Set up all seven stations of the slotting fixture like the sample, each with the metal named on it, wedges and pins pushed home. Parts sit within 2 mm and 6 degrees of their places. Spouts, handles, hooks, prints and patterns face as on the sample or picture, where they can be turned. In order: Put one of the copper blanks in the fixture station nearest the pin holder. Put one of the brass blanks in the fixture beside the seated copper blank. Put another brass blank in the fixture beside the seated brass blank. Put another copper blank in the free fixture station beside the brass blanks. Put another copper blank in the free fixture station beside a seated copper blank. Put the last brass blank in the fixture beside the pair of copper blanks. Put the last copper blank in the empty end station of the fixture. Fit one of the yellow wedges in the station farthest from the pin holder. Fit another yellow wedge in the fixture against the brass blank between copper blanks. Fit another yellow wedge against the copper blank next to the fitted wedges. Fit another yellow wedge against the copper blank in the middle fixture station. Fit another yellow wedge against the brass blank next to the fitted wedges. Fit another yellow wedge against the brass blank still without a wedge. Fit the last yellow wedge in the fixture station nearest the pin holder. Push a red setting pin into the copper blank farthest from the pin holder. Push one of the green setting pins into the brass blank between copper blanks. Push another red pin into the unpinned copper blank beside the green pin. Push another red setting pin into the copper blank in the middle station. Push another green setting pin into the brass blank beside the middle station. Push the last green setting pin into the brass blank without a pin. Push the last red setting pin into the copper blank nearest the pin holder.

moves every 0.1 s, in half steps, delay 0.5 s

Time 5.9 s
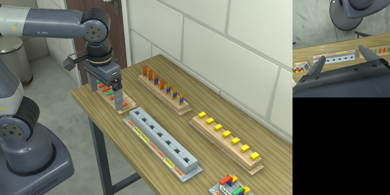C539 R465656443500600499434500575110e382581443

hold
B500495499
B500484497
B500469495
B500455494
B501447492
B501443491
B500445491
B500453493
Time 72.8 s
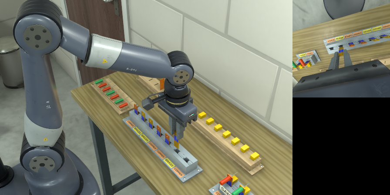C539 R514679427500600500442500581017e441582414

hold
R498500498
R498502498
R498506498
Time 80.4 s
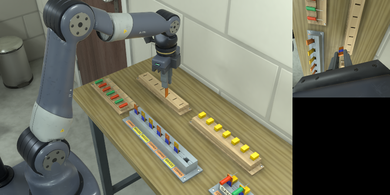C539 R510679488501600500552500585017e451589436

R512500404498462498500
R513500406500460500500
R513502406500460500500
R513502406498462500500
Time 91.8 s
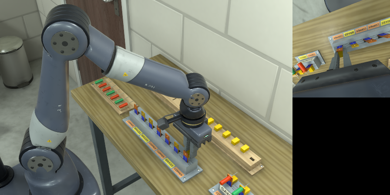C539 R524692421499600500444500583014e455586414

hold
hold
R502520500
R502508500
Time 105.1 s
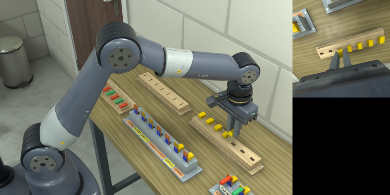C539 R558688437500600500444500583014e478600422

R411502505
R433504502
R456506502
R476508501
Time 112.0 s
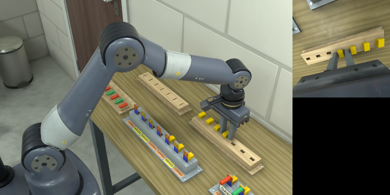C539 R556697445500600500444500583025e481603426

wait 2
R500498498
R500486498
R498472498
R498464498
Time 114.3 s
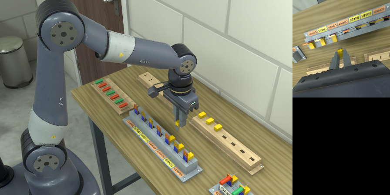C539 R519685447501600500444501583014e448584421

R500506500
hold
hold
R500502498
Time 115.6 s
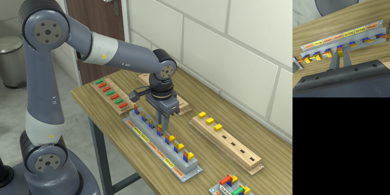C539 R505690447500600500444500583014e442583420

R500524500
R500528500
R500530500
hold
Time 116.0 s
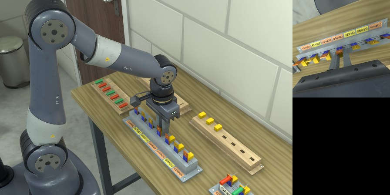C539 R505695448500600500444500583014e445584421

hold
R500518500
R500508500
R500502500
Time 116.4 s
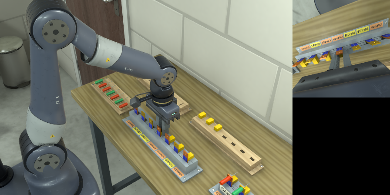C539 R505695448500600500444500583014e446584421

R500496500
hold
hold
R500496500500500500511
hold
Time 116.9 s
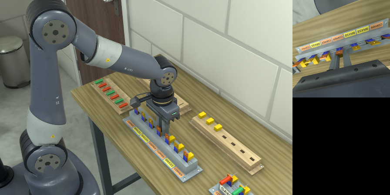C539 R505695448500600500444500583014e445584421

hold
hold
R500498498
R500488498
R502478500
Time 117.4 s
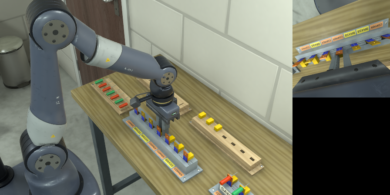C539 R505695448500600500444500583014e445584421

R510476500
R527480501
R552486504
R576494506
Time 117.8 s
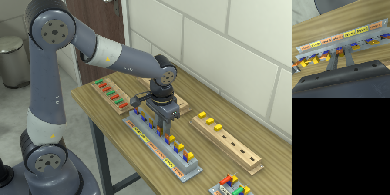C539 R505694448500600500444500583025e445584421

R591500507
R597502508
R602506509
R599508508
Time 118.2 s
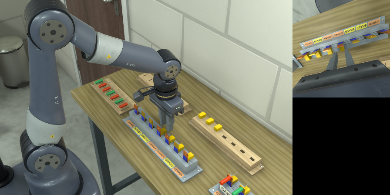C539 R509689448500600500444500583025e444583421

R589512508
R573512507
R549514503
R529516501
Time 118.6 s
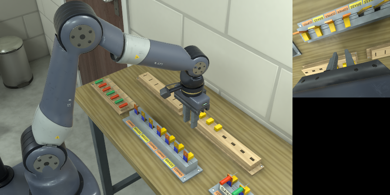C539 R529689450500600500444500583025e458589424

R513518502
R502518500
R498514500
R498512498
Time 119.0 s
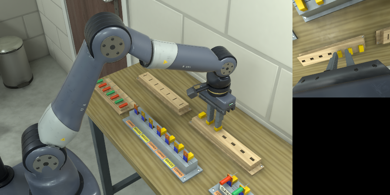C539 R547692452500600500444500583025e474598428

hold
R500502498
hold
hold
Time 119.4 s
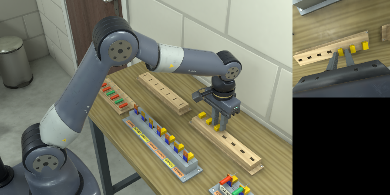C539 R550696453500600500444500583025e478601429

hold
R498498500500500500475
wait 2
R498500498
R498492498
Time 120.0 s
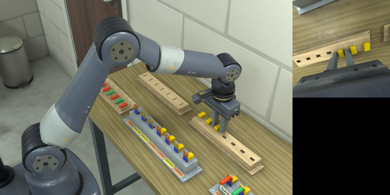C539 R550697452500600500444500583025e478601429

R498480498
R500468498
R500462498
R494462499
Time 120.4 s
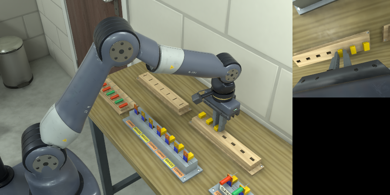C539 R550697453500600500444500583014e478601429

R482468501
R462478503
R440482505
R422486507
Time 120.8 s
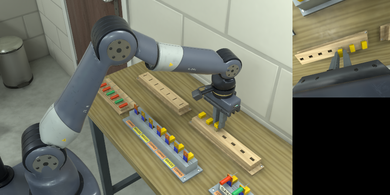C539 R550693452500600500444500583014e477600428

R410490507
R406494508
R406496508
R406500508
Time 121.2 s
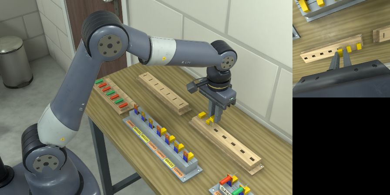C539 R545687453500600500444500583014e472597428

R406500510
R412502509
R426504506
R444506505
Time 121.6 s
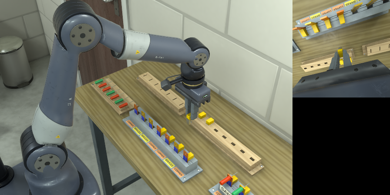C539 R525685454501600500444501583014e458589426

R464506503
R482508499
R494508499
R498506500
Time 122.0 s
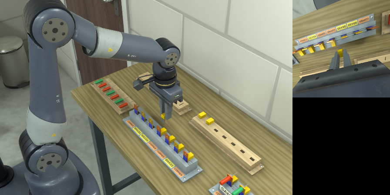C539 R506686456501600500444501583014e444584422

R500504500
hold
hold
hold
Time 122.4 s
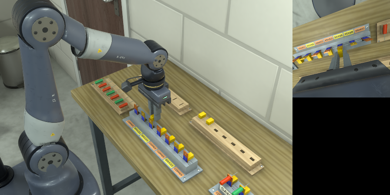C539 R499687456500600500444501583014e439582421

R500500498
R498504498
R498508498
R500512500
R502516500
R500520500
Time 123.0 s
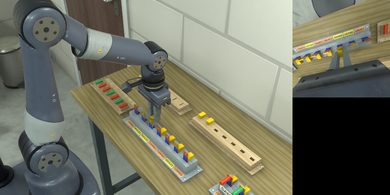C539 R499688457500600500444500583014e439582421

R500522498
R500522500
R500522500
R500522500
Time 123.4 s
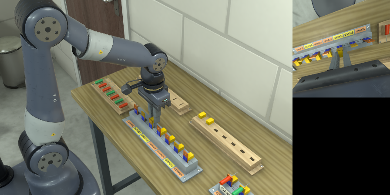C539 R499690457500600500444500583014e440583421

R500524500
R500528500
R500530500
hold
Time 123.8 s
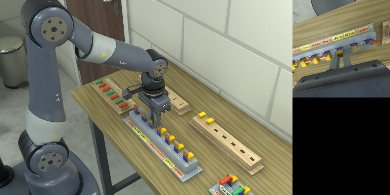C539 R499695457500600500444500583014e442583423

hold
R500518500
R500508500
R500502500
R500496500
hold
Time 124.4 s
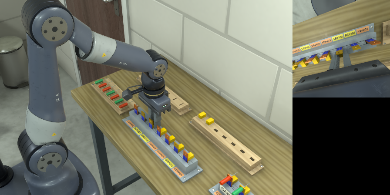C539 R499695457500600500444500583014e443583424

hold
R500494500500500500511
hold
hold
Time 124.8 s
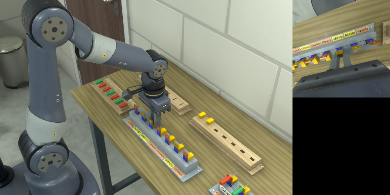C539 R499695457500600500444500583014e443584423

R500500498
R500500498
R500490498
R502478500
R512476500
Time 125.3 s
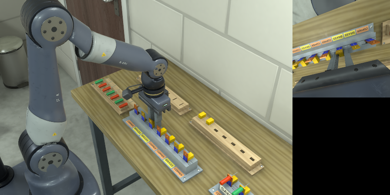C539 R499694457500600500444501583025e442583423

R527482501
R551490502
R576494504
R594498504
R603502505
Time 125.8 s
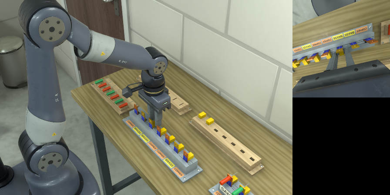C539 R499692457500600500444501583025e441583422

R605506505
R601508505
R589510506
R572512503
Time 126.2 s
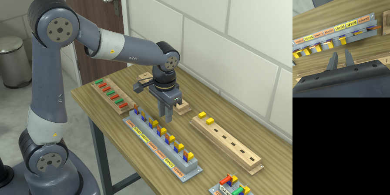C539 R510689458500600500444500583025e448585424

R549514503
R531516500
R514518499
R502518500
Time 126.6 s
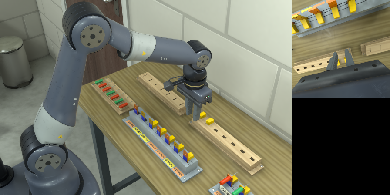C539 R532690459500600500444500583025e464592429

R498516500
R498512498
R498506498
hold
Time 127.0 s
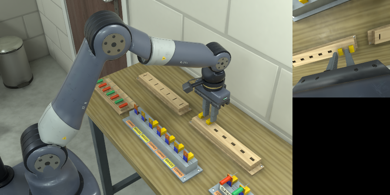C539 R544693460500600499444500583025e474599432

hold
R500498498500500500475
hold
hold
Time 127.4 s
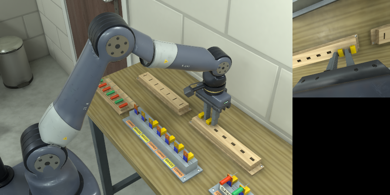C539 R545697460500600500444500583025e475600432

R498500500
R498498500
R498486498
R498472498
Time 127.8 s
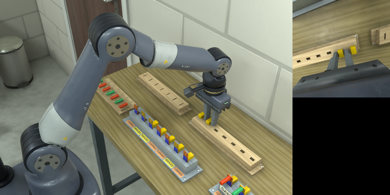C539 R545697460500600499444500583018e476600432

R498464498
R498462500
R488464500
R474470501
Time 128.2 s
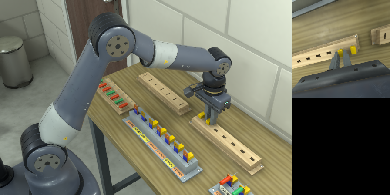C539 R545697460500600499444500583014e476600432

R450476503
R430480507
R414484510
R407488512
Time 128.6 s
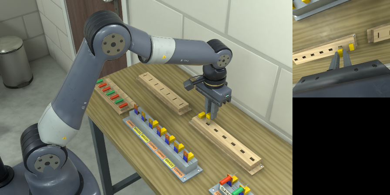C539 R545691460500600499444500583014e473598431

R402490510
R402494510
R404498510
R408502509
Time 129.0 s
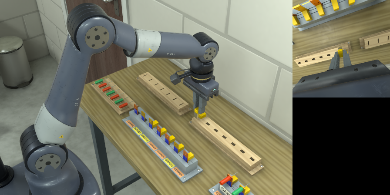C539 R535685461500600499444501583014e464593430

R416506508
R432510507
R454514505
R472514503
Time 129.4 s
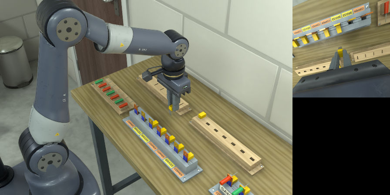C539 R512684464501600499444501583014e449586426

R488512500
R496510501
R502506500
hold
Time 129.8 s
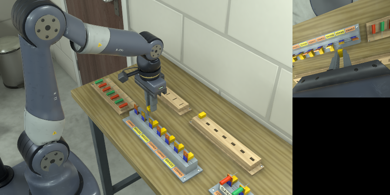C539 R495685465501600499444501583014e438582423

hold
hold
R498502498
R498504498
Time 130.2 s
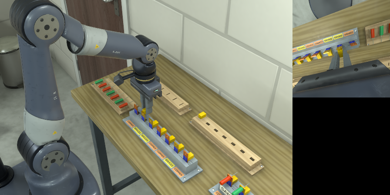C539 R493688466500600499444501583014e438582423

R500508498
R500512498
R500516498
R500520500
R502522500
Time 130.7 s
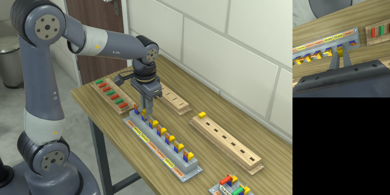C539 R493688466500600499444501583014e438582423

R502522500
R500522498
R500522498
R500524498
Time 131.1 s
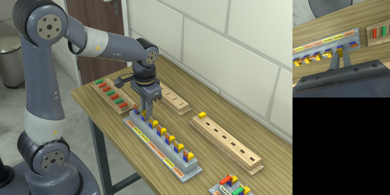C539 R493691465500600499444501583014e439583424

R500528498
hold
hold
R500518498
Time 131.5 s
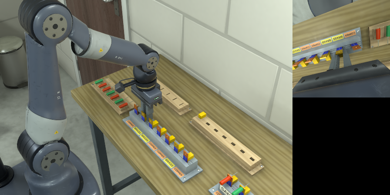C539 R493695466500600500444500583014e441583426

R500508498
R500502498
R500496498
hold
hold
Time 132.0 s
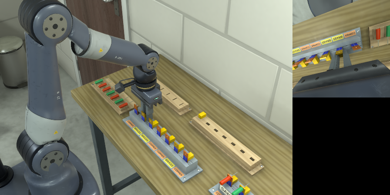C539 R493695466500600500444500583014e442583426

R500496498500500500511
hold
hold
hold
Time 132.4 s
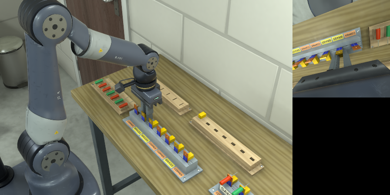C539 R493695466500600500444500583014e441584425

R500498500
R500488500
R502478500
R512476498
R528480499
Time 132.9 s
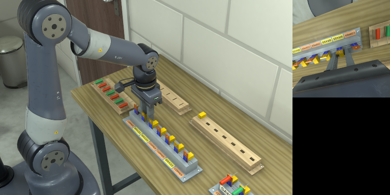C539 R493695465500600500444500583025e441583425

R553488502
R578494504
R594498503
R602502501
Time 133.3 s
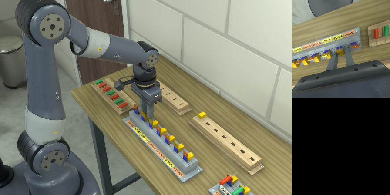C539 R493693466500600500444500583025e440583424

R606506502
R604508503
R592510503
R576512502
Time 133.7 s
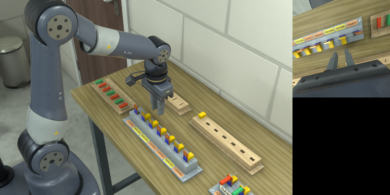C539 R504689466500600500444500583025e446585427

R551516501
R531516500
R512516500
R502518498
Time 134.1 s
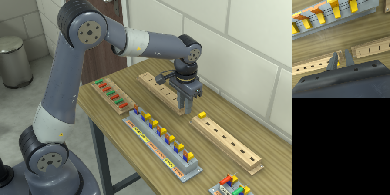C539 R526690467500600500444500583025e462592432

R498516498
R498512498
R500506500
R500502500
